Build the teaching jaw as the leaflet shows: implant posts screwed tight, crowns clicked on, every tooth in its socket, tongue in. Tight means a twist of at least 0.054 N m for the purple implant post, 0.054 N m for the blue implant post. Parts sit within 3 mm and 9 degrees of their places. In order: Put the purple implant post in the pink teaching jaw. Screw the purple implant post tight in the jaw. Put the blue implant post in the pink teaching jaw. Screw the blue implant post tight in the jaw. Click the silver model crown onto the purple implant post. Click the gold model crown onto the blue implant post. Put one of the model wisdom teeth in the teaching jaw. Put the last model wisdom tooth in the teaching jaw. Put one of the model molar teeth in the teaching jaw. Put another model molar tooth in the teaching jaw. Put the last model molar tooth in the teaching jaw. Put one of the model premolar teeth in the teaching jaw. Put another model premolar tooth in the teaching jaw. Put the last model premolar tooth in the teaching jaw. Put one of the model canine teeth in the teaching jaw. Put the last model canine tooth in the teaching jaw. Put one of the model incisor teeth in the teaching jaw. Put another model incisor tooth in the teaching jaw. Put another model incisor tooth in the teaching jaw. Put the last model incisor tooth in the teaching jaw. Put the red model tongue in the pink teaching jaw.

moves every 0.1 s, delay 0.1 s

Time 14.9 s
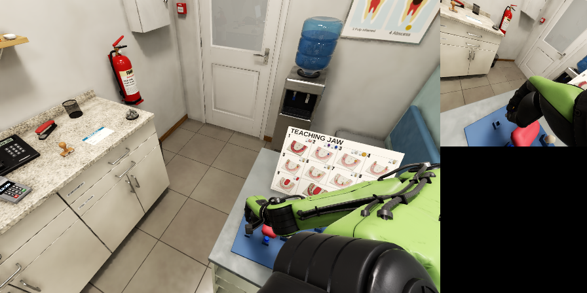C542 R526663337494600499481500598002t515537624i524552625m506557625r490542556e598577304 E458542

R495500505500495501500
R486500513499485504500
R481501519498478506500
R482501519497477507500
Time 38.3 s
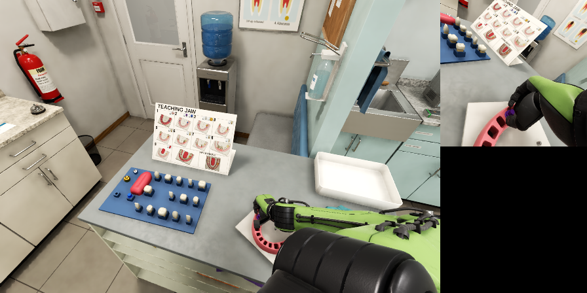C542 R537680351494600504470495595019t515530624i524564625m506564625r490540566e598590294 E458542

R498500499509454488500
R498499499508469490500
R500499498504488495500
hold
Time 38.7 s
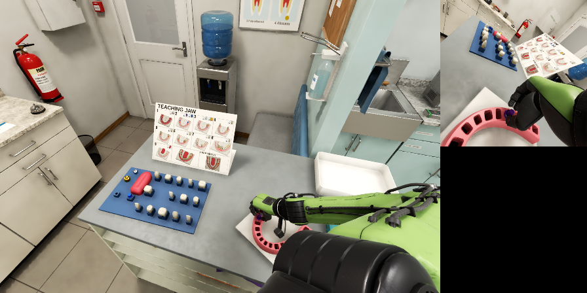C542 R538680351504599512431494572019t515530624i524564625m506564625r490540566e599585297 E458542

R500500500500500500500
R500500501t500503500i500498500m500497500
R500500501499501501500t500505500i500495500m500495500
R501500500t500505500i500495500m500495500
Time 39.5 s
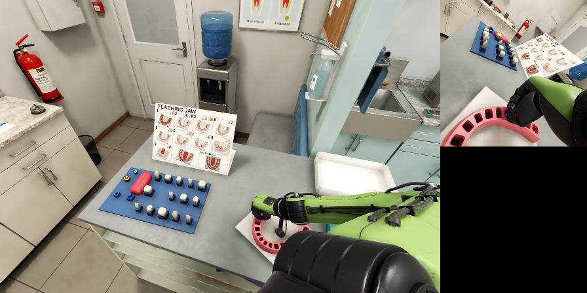C542 R538680351502599511433494574006t515535625i524557626m506555626r490540566e599584298 E458542

R500501501495521506500t501508497i499497498m500497498r500500499
R501501501491541512500t501514496i498495498m499495497r500500497
R501500500495547508500t502516495i498494498m499494497
R498500500500544497500t503515495m499493497r500500497
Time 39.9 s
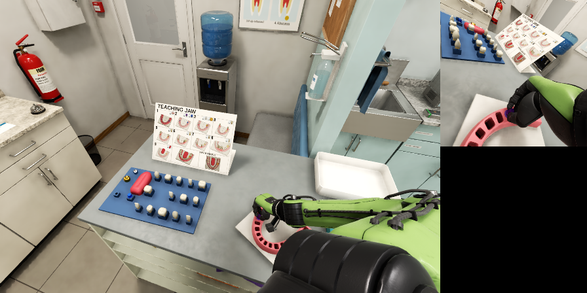C542 R538680351495600503476496597004t514537624i524556626m506555625r490540564e598591293 E458542

R497500501499542492500i498493497r500500497
R497500502497546497500
R499500503497552503500i498492497r500500497
R500500503498555504500
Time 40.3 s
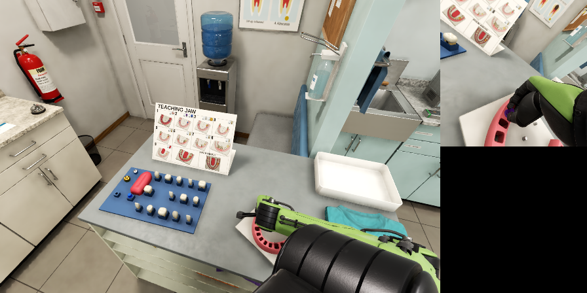C542 R538680351502600501535499594003t514537624i523556625m505553625r490540561e589610285 E458542

R499500503498556502500i499493498m501496498r500501497
R499500503500556501500
R498500503502552499500
R498500503502532498500t502516495r500501498
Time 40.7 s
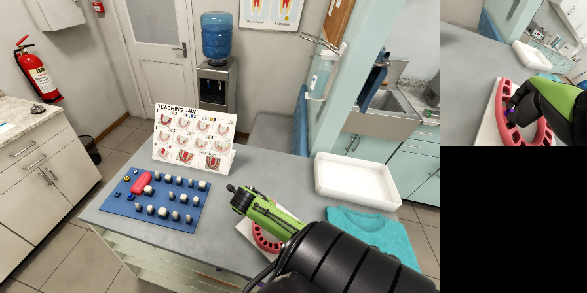C542 R538681351499600500593501538004t514536624i524556625m506554625r490541558e569625288 E458542

R499500503501512499500
hold
hold
R499500504501498500500t503511496i498495498m500495498r500501500
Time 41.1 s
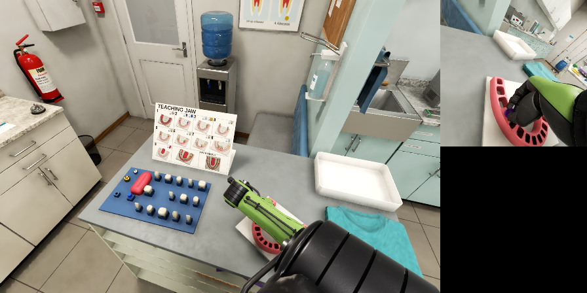C542 R537680350500600500598500518004t513537624i524556626m506555625r490542556e562628291 E458542

Rt501504499i499498499m500498499
R499500504500498500500t500499500i500501500m500501500r500499500
R500500504500494501500t500498500i500502500m500502500r500499500
R501500504500475502500t500497500i500503500m500504500
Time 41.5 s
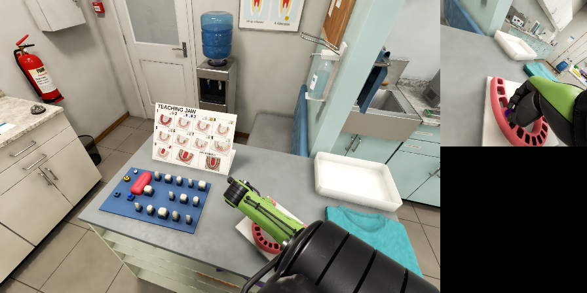C542 R537680351500600500597500522007t513535625i524558626m506556625r490542556e562627291 E458542

R501500503500455502500t500496500i500504500m500504500
R501500500500446500500t501494500i500506500m500507500r500499504
R500500498501444498500t502496500i500504500m500505500r500499505
R498500498502444497500t502499500r500499505
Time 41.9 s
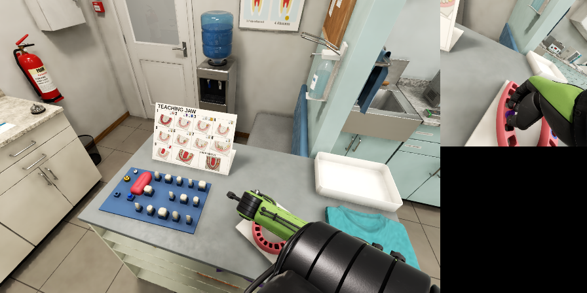C542 R538680351501600499557500582019t514529625i524563626m506563625r490541559e580618285 E458542

R498501499503445496500r500499506
R500501499504450501500
R503500499502456508500
R502500499500458507500r500500502
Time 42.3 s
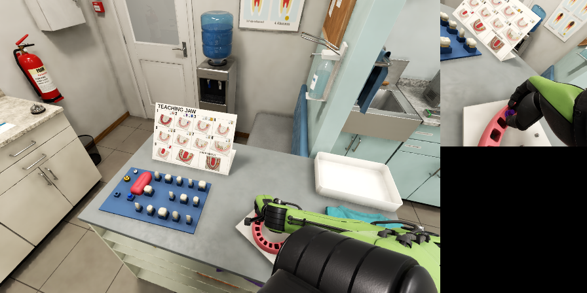C542 R538681351498600504488495599019t515530625i524564626m506564625r490540565e597596290 E458542

R499500499503453496500
R498499499507454489500
R499499499506473492500
R500500499502492498500
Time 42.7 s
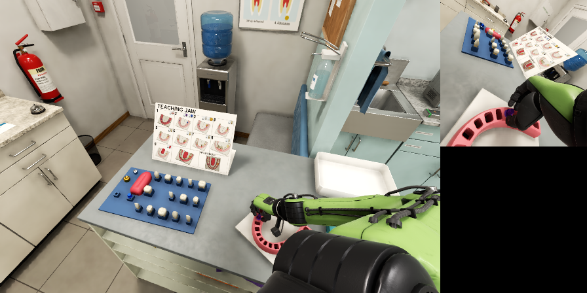C542 R538680350503599511435494576019t515530625i524564626m506564625r490540566e599585297 E458542

hold
hold
Rt500506500i500494500m500495500
R500499500499501500500
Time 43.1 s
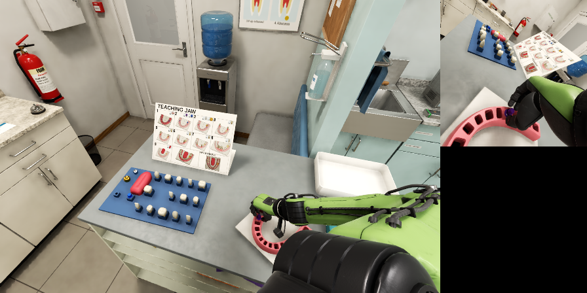C542 R538680351502599511435494575019t515530625i524563626m506564625r490540566e599585297 E458542

R500499500t500506500i500494500m500495500
R500500500499502501500t500505500i500494500m500495500
R500500500499503501500i499493500m500495500
R500500501498507502500t500500499i499499499m500495499
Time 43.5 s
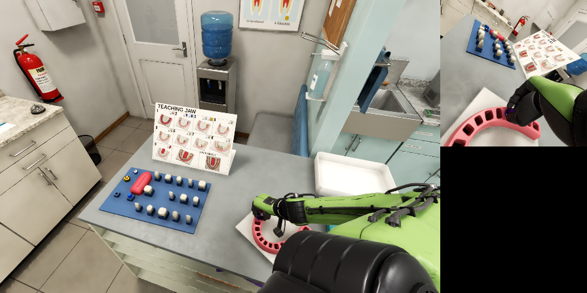C542 R538680350502600509436494577006t515536625i525557627m506557626r490540566e599585297 E458542

R500501502495525507500t500504498i499495498m500499499
R501501501493543510500t501511496i499493497m500497498r500501498
R500501499497547505500t502517495i498491497m500496498r500500497
R498501500500543495500t503518494m500494497r500500497
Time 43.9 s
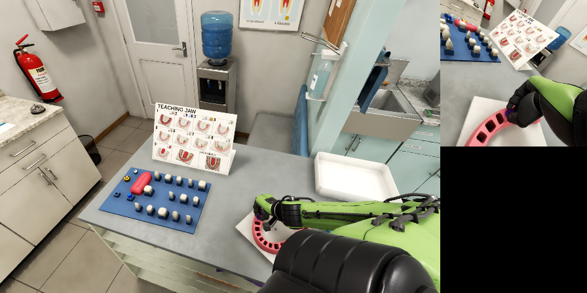C542 R538680351495600503476496597004t514536624i525555626m506555625r490540565e598589294 E458542

R497500501498543492500t504515495r500500497
R498500502496547498500t504516495m499493497r500500497
R499500503497552504500i498491497r500500497
R500500503498555504500r500500497
